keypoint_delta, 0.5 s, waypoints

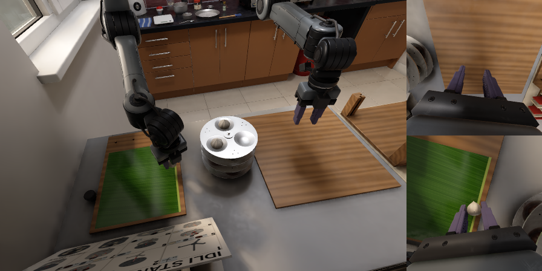R -135 530 376, -13 97 20, 82 -1 57, 33. L 300 436 456, 1 100 0, 100 -1 -4, 42. Base. Camera 587, -4 74 68, 100 5 0

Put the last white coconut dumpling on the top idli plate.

R491514486439470489391470518 L500500500500500499500500500 B500500500
